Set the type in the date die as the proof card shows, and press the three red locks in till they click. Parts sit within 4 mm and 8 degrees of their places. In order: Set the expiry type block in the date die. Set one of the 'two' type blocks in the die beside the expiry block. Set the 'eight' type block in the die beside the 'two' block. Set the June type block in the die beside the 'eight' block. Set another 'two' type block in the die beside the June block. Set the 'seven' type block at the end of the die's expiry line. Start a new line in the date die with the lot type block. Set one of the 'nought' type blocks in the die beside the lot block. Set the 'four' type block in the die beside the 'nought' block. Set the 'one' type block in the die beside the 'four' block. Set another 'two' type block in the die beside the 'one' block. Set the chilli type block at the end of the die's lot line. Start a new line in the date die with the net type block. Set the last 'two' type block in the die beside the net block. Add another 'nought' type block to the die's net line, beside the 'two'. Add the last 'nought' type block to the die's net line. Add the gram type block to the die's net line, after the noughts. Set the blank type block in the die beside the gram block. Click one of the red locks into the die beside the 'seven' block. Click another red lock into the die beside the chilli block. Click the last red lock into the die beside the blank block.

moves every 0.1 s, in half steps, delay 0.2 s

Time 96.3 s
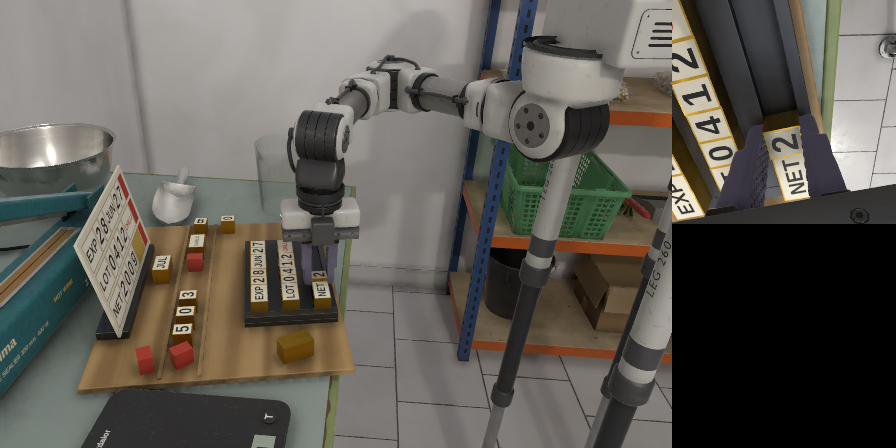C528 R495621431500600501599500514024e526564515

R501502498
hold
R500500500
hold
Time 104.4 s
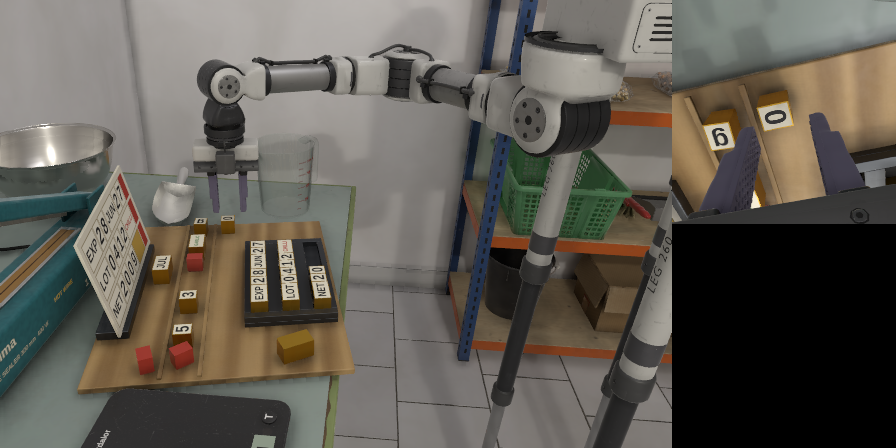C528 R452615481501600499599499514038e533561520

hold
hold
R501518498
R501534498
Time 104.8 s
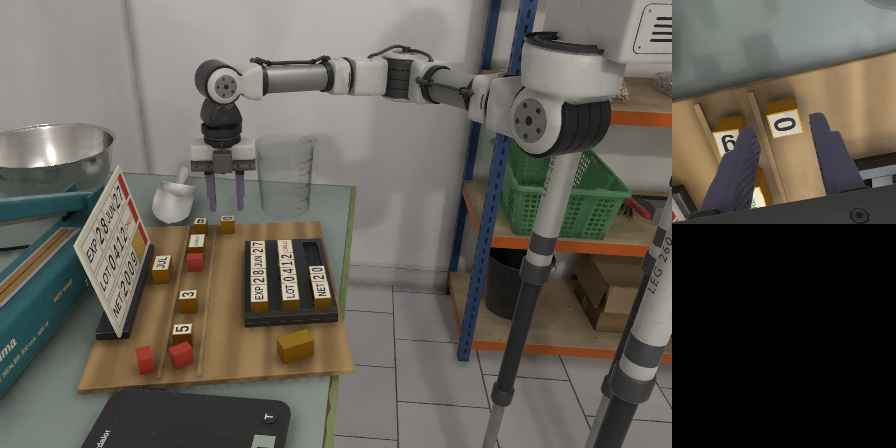C528 R451615481500600500599500514038e533561520

R501538498
R501530498502500501476
R500520500
R500512500
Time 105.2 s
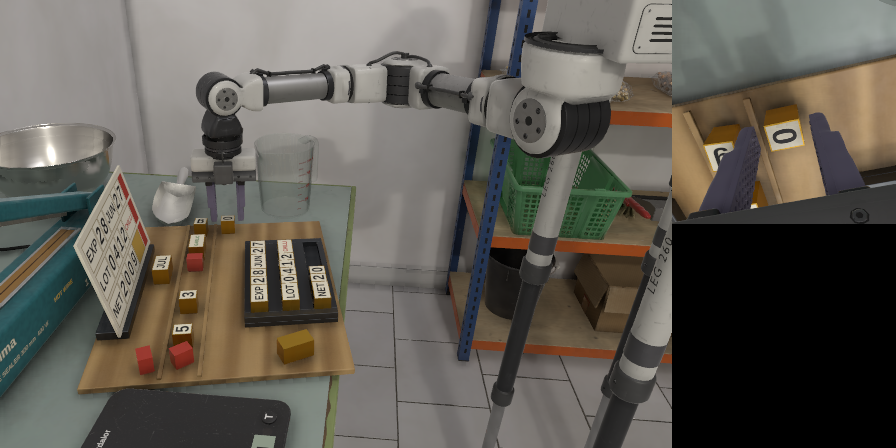C528 R451622481500600500599500514038e533564520

hold
hold
hold
hold
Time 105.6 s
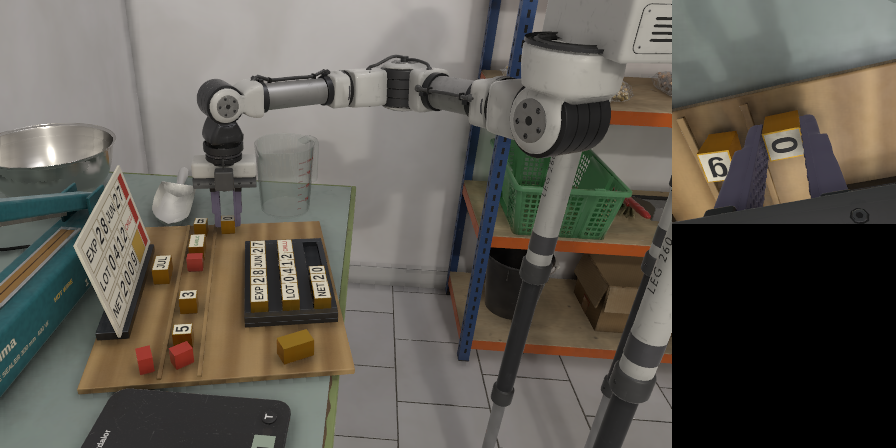C528 R451623481500600500599500514024e533565520

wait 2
R501480498
R505460496
R520442482e509470508
R541444464e513468510
R562462445e520482513
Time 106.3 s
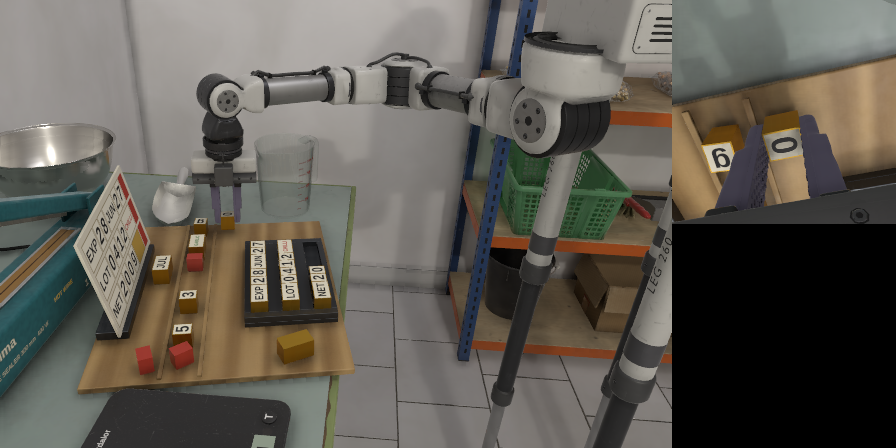C528 R452618480499600500599500514024e534562520

R578484431e520500510
R585496423e518504509
R587502420e515502509
R589502421
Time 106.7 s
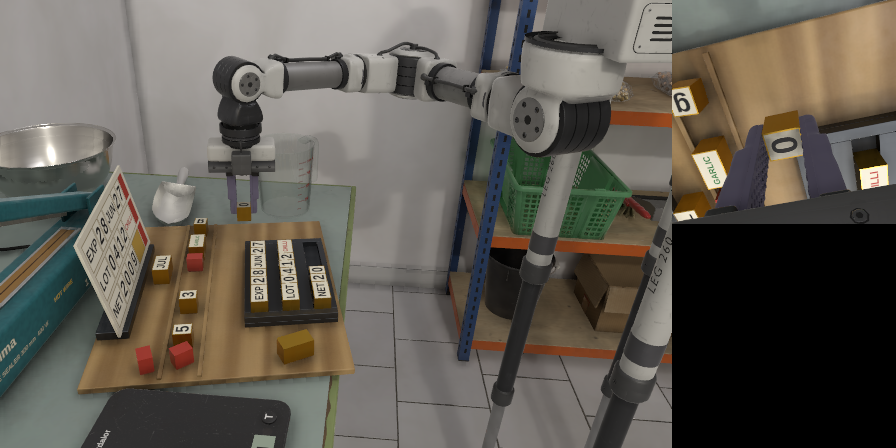C528 R465611469499600501599501514024e538560523

R586500422
R585500423
R580506427
R562506445
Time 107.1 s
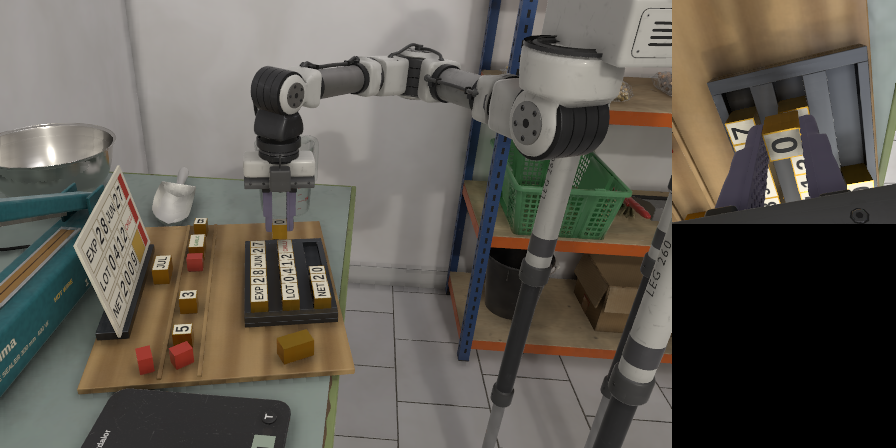C528 R482612453499600501599501514024e539561523

R542506462e490502494
R520504482e495500497
R507502493e497496498
hold
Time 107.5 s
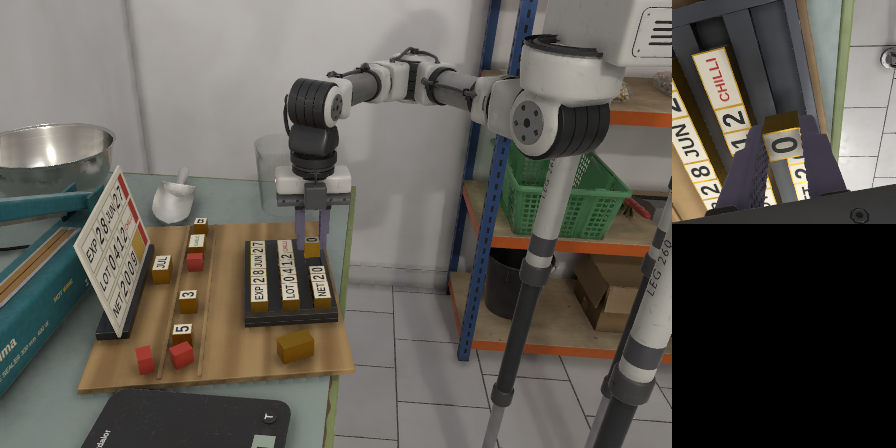C528 R493613443499600501599501514024e537561522

hold
hold
R499514497498502499500
R499528497
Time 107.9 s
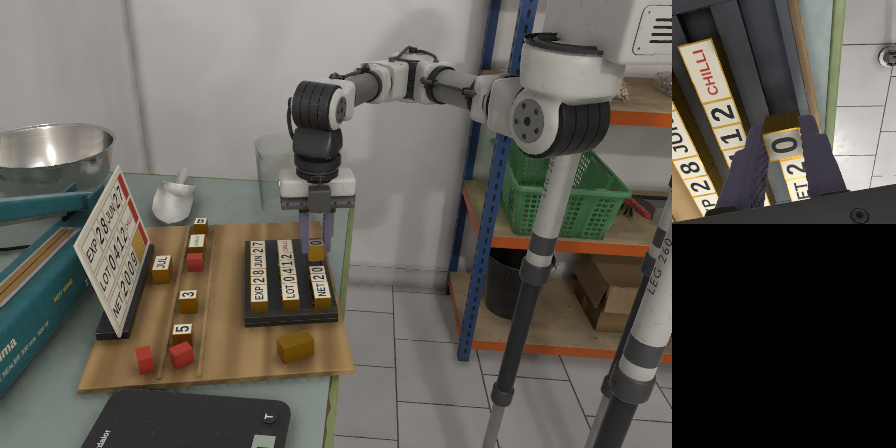C528 R494613442500600500599500514024e537561522

R500536496
R501530498
R502524497
R502516497498500499511
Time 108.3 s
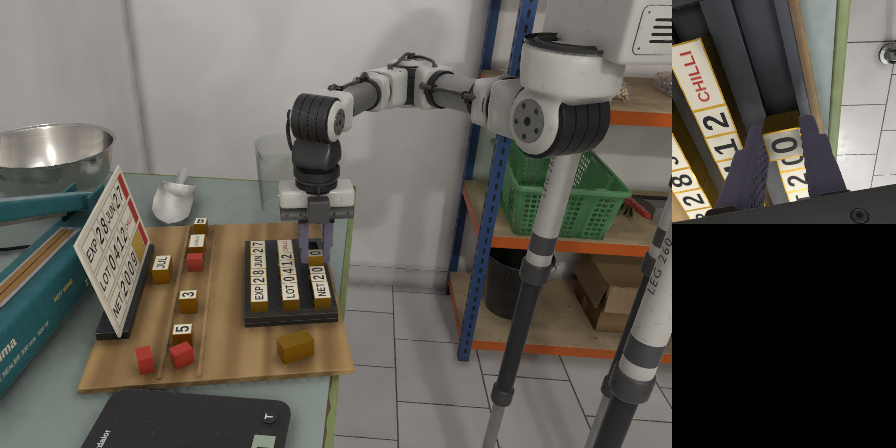C528 R494619442500600500599500513024e537565522

R499510497
hold
R501500498
hold
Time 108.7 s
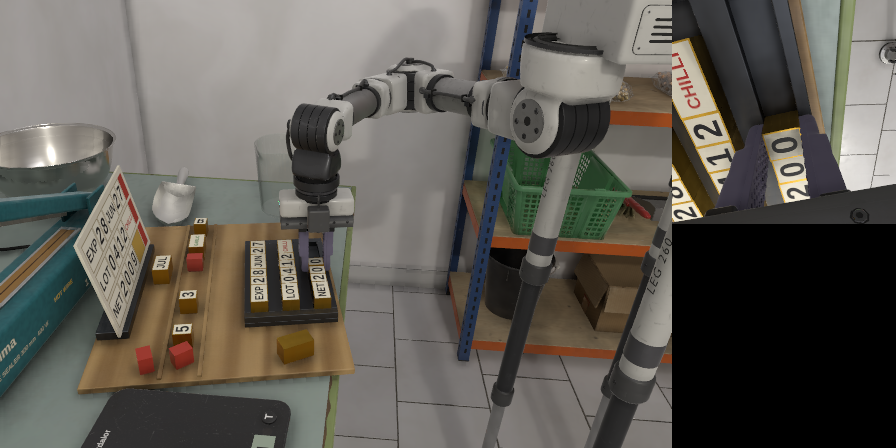C528 R493621442501600499599500513024e537566522

hold
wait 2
R497480501500498500500
R492460505502494501503
R472450518501474503500
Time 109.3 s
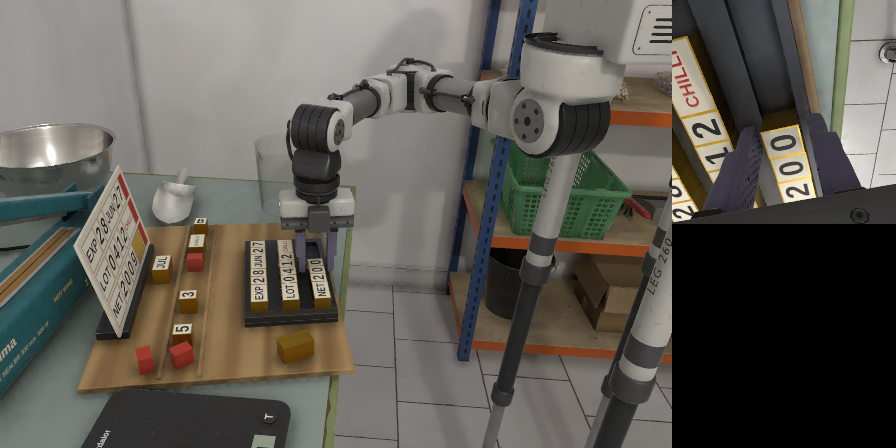C528 R494621441501600499599499513035e537566522

R448456534499452502500
R420472554500432500500e501478503
R398490566502424501500e492482498
R389500573501420503500e485488491
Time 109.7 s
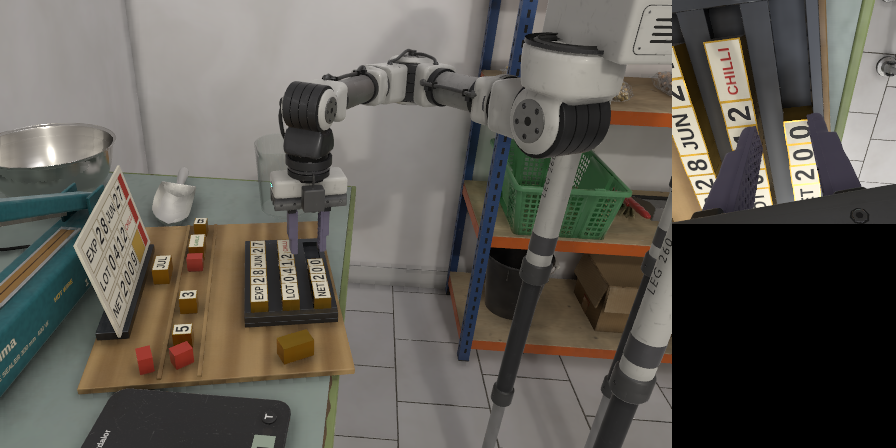C528 R487612446500600499594500535038e536561522

R388502572499418502500e479496489
R387502573501416503500e469496481
R388506572501416503500e464496478
R389508573501418503500e460494473
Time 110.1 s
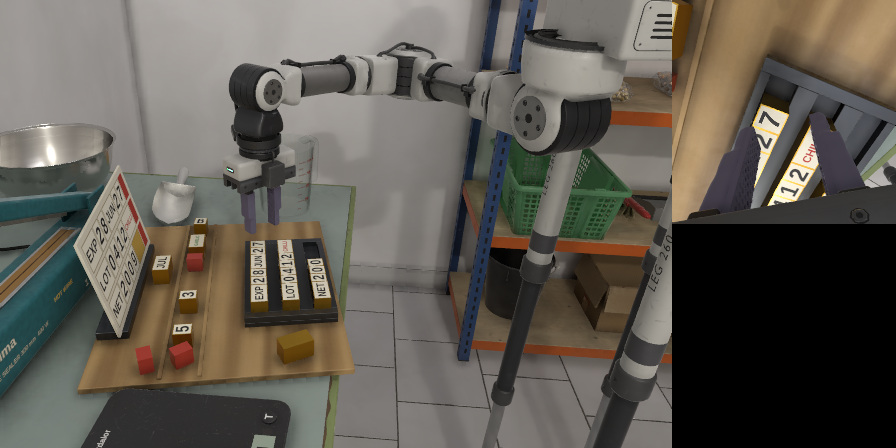C528 R465611460501600499561500579038e532560519

R397520568501420503500e460504470
R418520553501434503500e465502473
R446522535501450503500
R473516516501472503500
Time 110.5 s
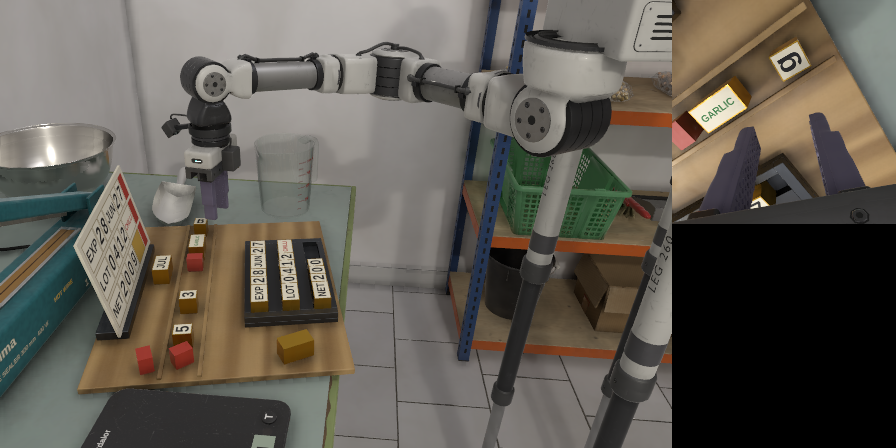C528 R444613474501600499510501600038e524559514

R490504505
hold
R500500500
hold
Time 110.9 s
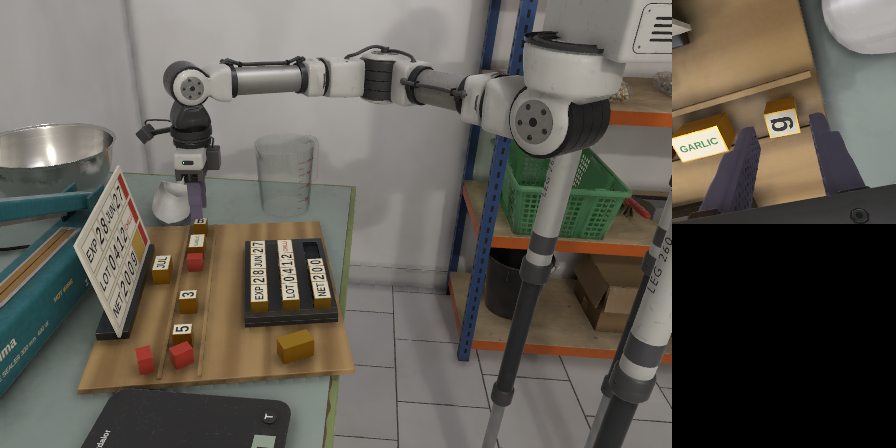C528 R439615477500600499493501600038e523560513

R498510499
R499524497500502500500
R502534497
R501534498
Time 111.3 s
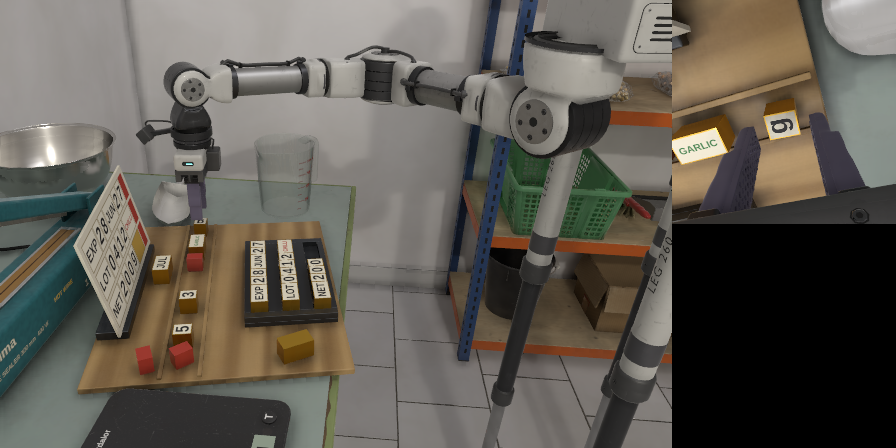C528 R439617477500600500493500600038e523561512

R501526498500502500476
R500516500
R500508500
hold
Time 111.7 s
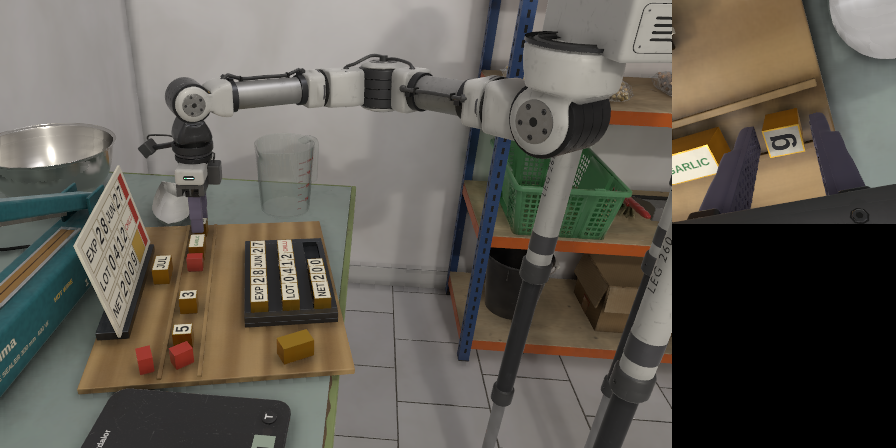C528 R439623477500600500494500600038e523564512

hold
hold
hold
hold
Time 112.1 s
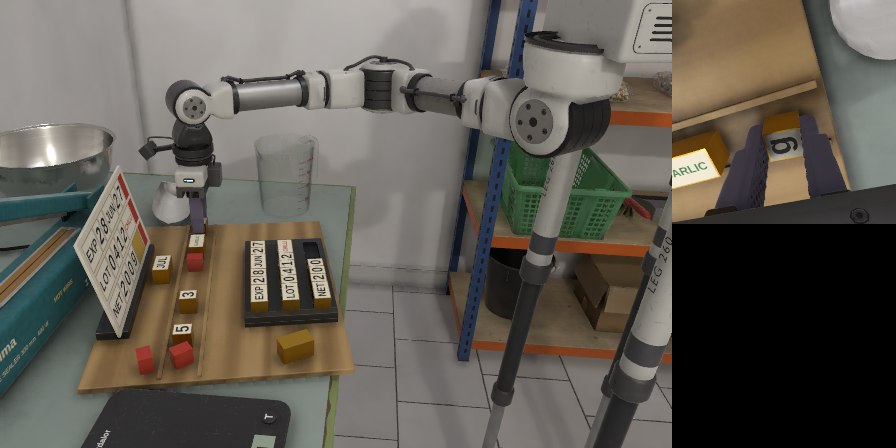C528 R439623477500600500494500600024e523564512

hold
R503480499
R507458497500506500500e504476505
R527442486502526501500e512466515
R552446473501548498500e525472520
R580466458501566498500e538490530
R595480448499576497500e545496530
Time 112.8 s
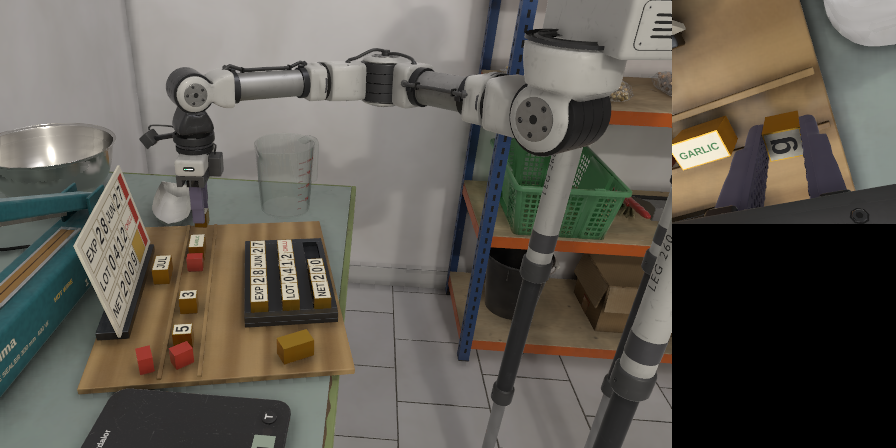C528 R442615475499600500506500600024e525559515

R611500442499580497500e547510531
R609496441499582497500e544506527
R612504440499582497500e537514520
R609496441499582497500e533504518
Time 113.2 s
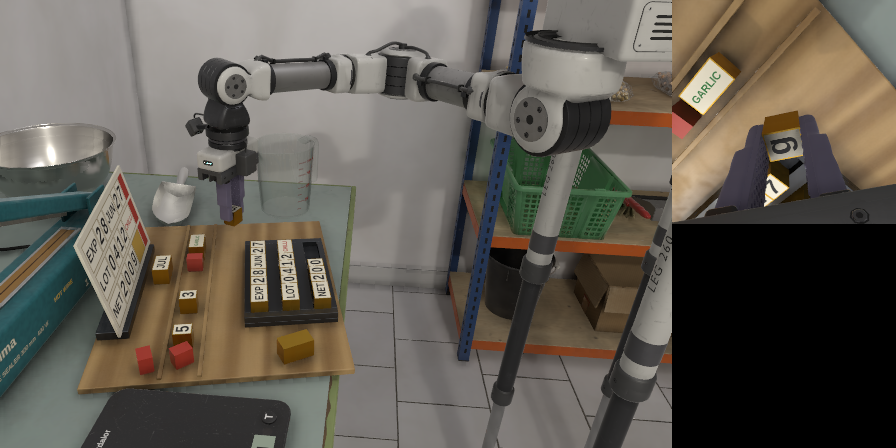C528 R461612465499600500554500584024e534560521

R611502442499582497500e530508516
R603504444499580497500e520508510
R578506457499566497500e511510505
R553508472499548497500e509508505
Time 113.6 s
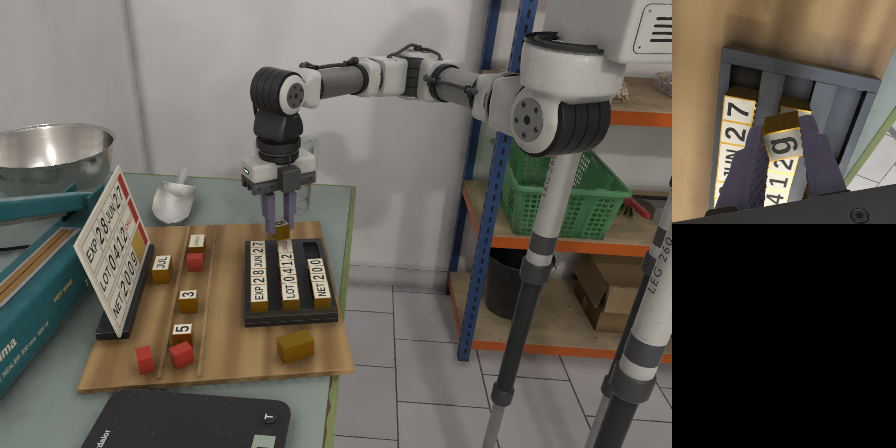C528 R483612453500600500591500542024e540561524

R527504486498526499500
R510502495500510500500
R501500498500502500500
hold
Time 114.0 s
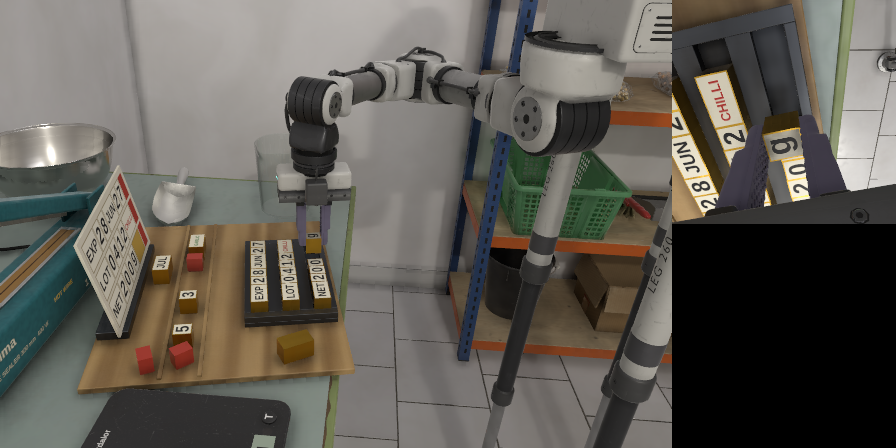C528 R493613448500600500599500514024e541562524

hold
R498516499
R499530497
R500538496
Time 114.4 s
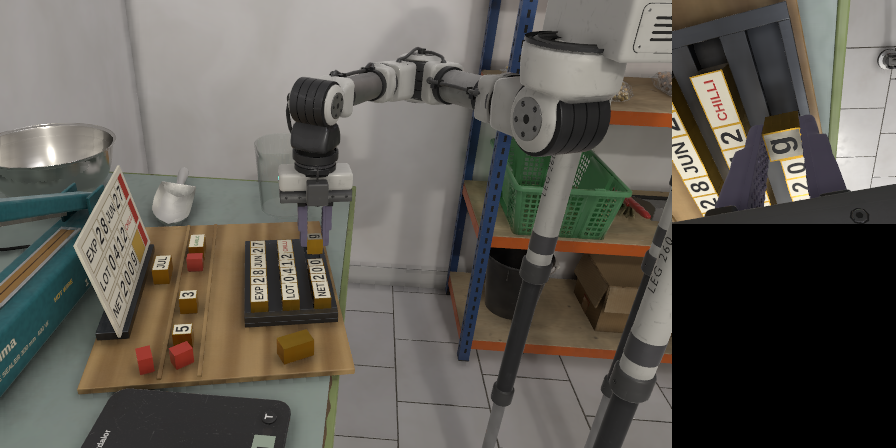C528 R493613448500600500599500514024e541562524

R500532496
R502524497
R502516497500500500511
hold
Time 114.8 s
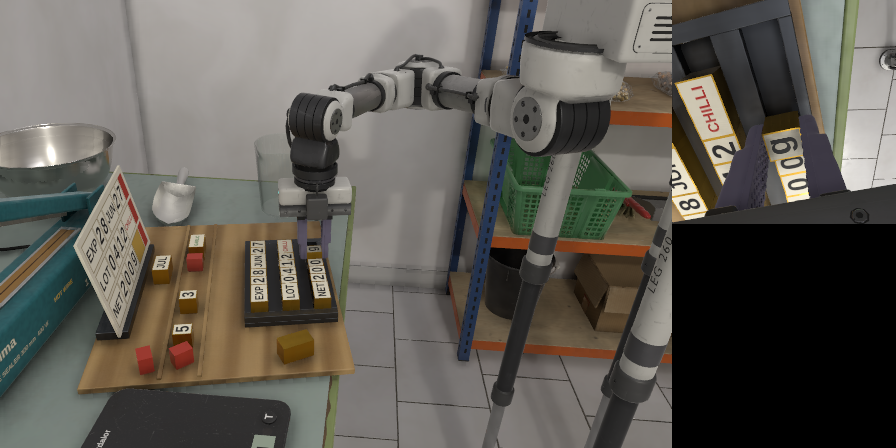C528 R493620447500600500599500514024e541566524

R499504497
hold
hold
hold
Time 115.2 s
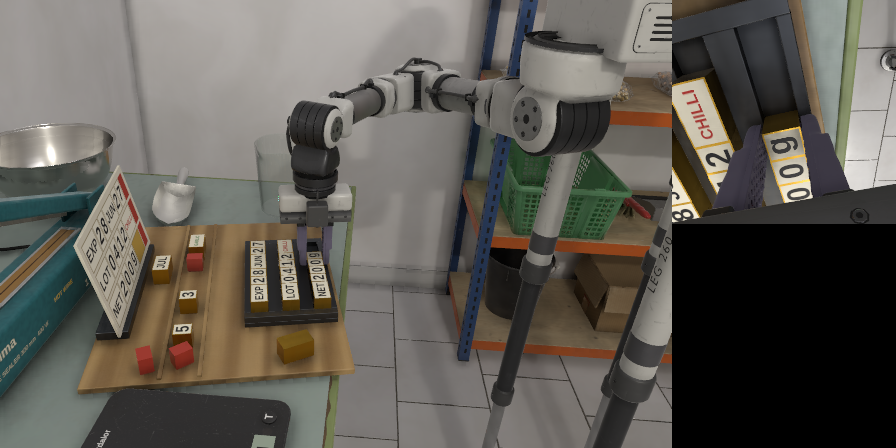C528 R493622447500600500599500514035e541567523

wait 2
R500480500
R501462498500496500503
R500458488500482500500
R498472473500462500500e469476486
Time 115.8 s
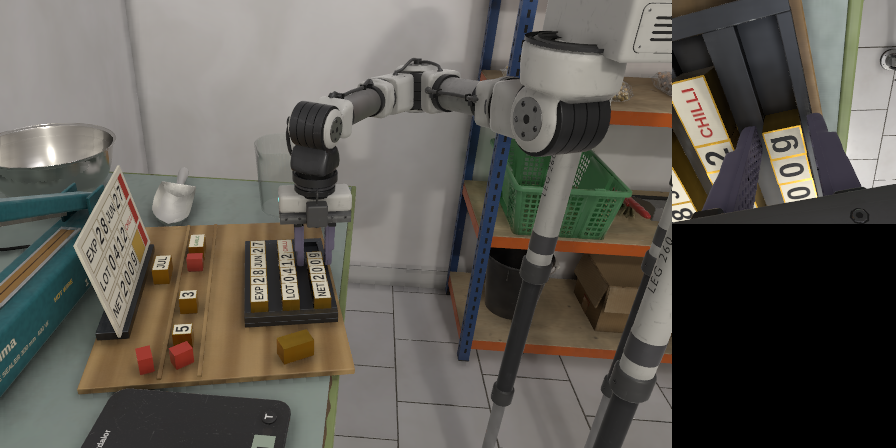C528 R493619447500600500599500514035e540565524

R494486442500432500500
R491496415499406502500
R491500396499390502500
R492500392499388502500e405492425
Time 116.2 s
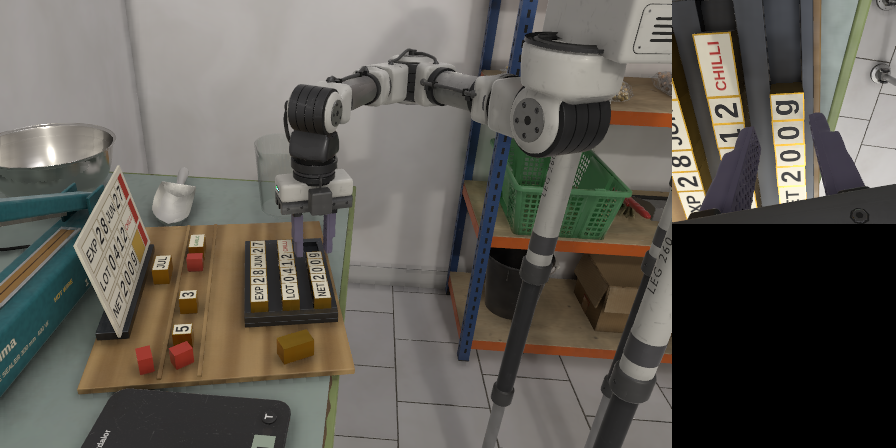C528 R492614439500600500589500546038e530562518

R491500389500388500500e406490416
R491500389500388500500e414492414
R492502392499388502500e423498408
R492504399499392502500e434496412
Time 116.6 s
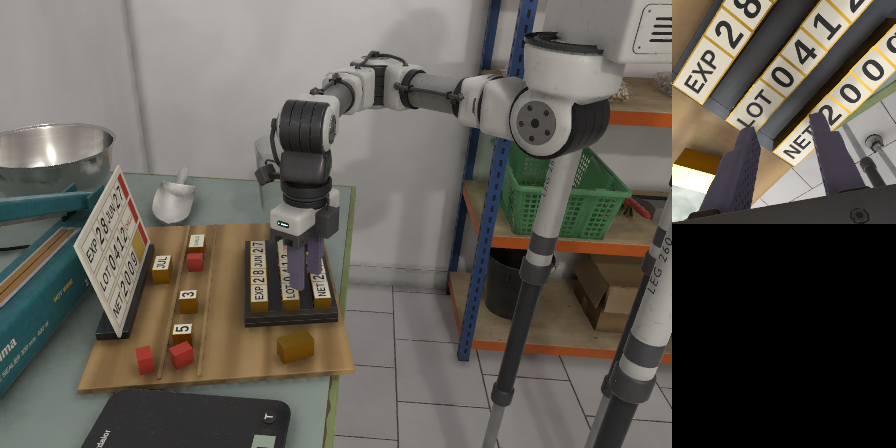C528 R490614417500600500531499595038e511561501

R494506421499410502500e453498431
R496504446497432501500
R497502475497462501500
hold
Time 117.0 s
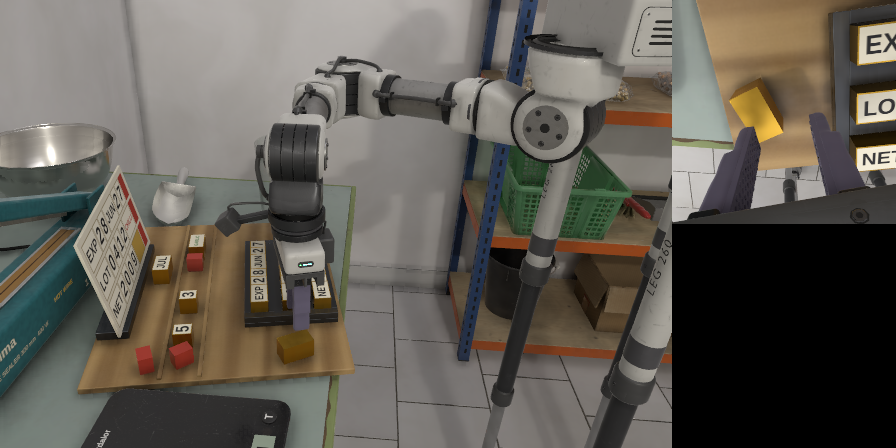C528 R489615398500600501464499593038e501560487

hold
R500500500
hold
R501510498
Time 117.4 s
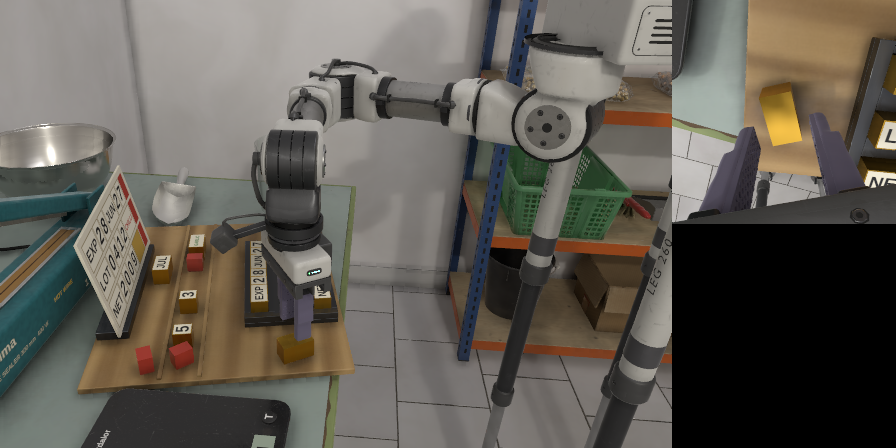C528 R488615396500600500454500589038e501561486

R501526498
R501536498
R498534499
R500526500500500500476
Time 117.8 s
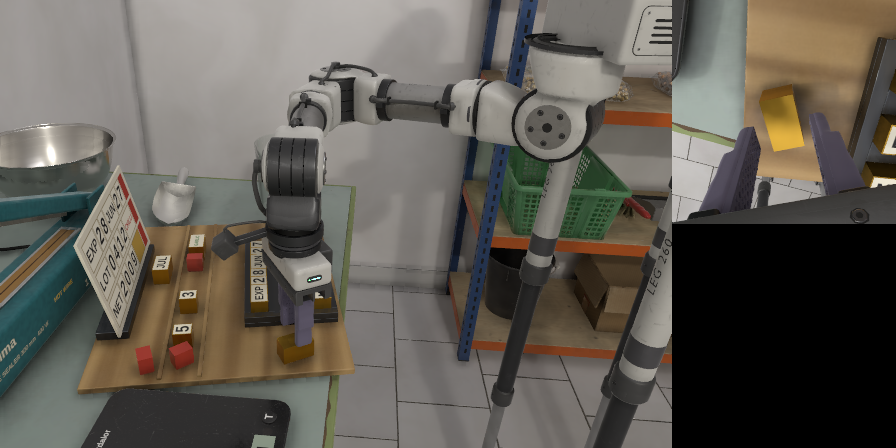C528 R489619396500600500454500589038e501563486

R500514500
R500508500
hold
hold
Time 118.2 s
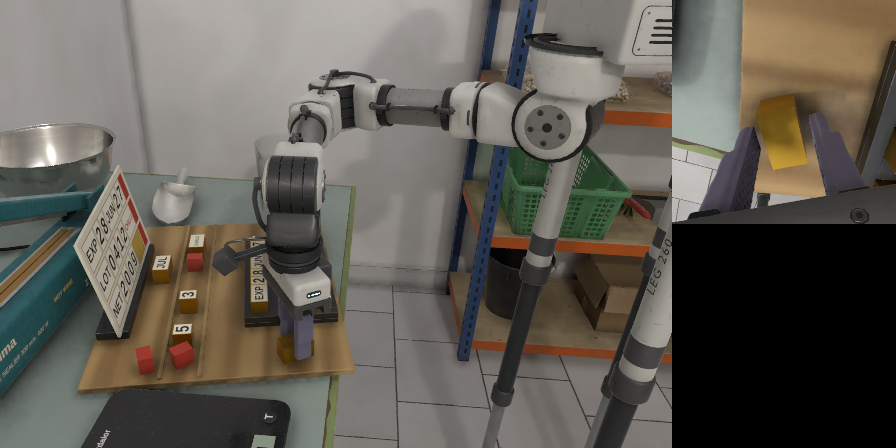C528 R488623396500600500454500589031e501565486

hold
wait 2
R499480502500502500500
R500458507500508500500
R503442530503534499500e510464525
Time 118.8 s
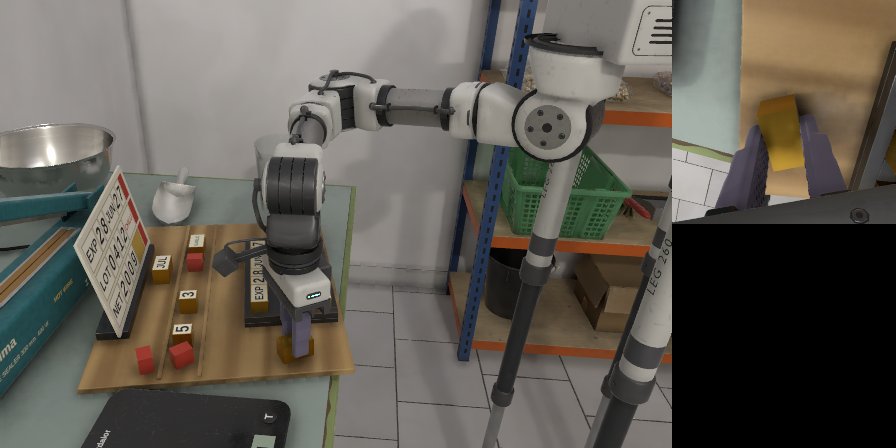C528 R488622396500600500454500589024e501565486

R502444558503562499500
R502462588500584500500
R505484609500596500500
R508498620501602498500e584500596
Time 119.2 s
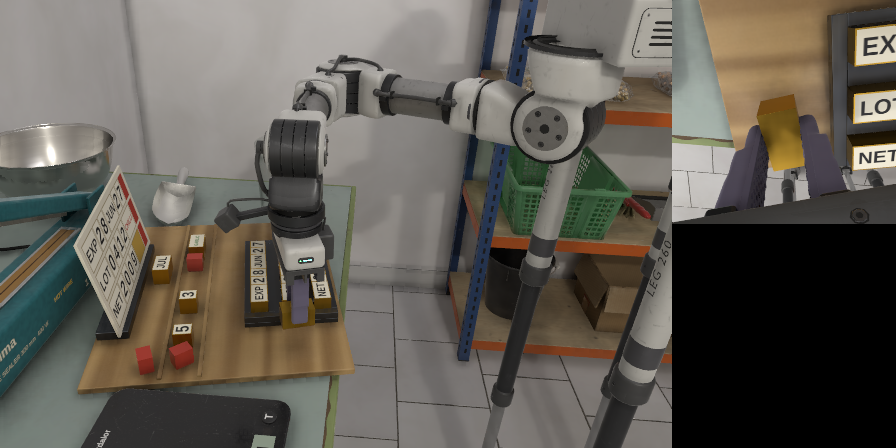C528 R489612406500600500489500599024e506559495

R506500619501604498500e591498592
R505500621501604498500e601500588
R506502619501604498500e603502577
R505502618501604498500e603500566
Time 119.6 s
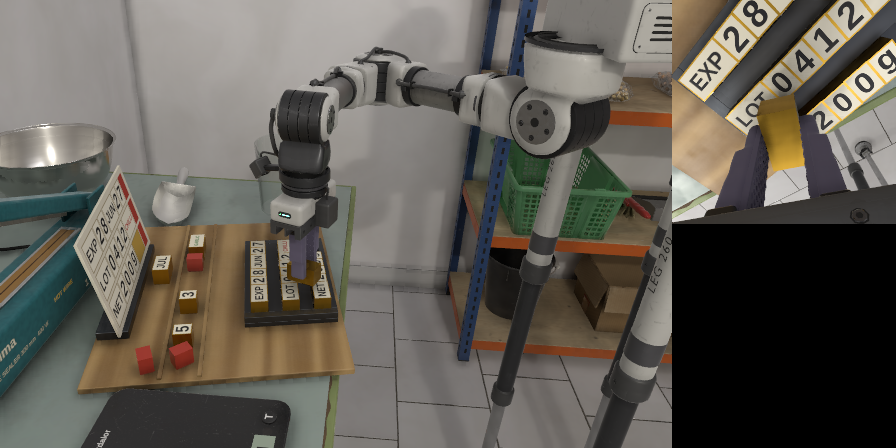C528 R490612430500600500557500582024e525560514

R505504609501600498500e601504558
R504504585500582500500e578506537
R504506559500560500500e553506521
R501504529501534498500e524500510
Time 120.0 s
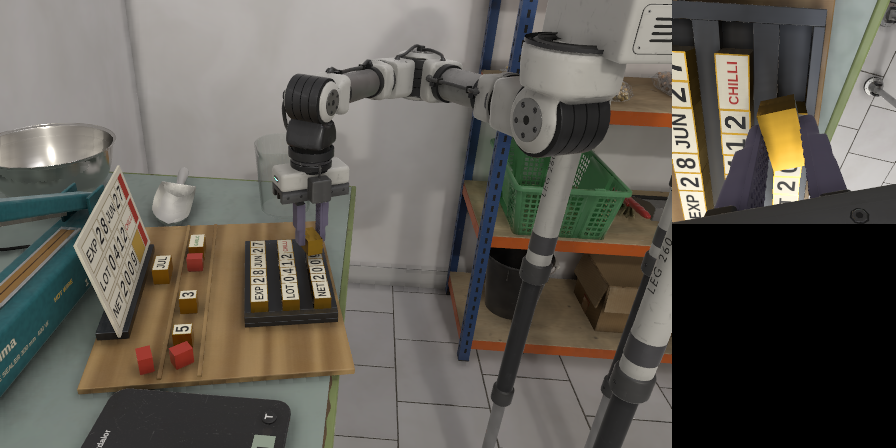C528 R492612452500600499596500528024e544561526

hold
hold
hold
hold
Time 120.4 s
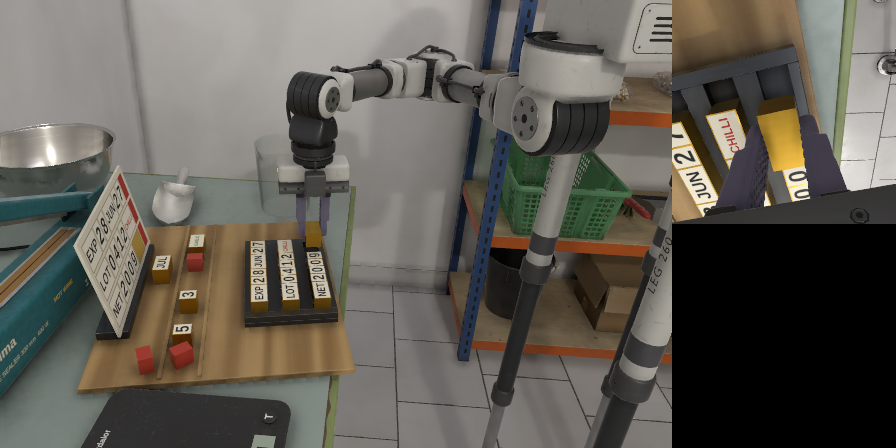C528 R492613456501600500599499514024e547561527

R499514497
R500530496
R500536496502498501500
R500530496
R500522496
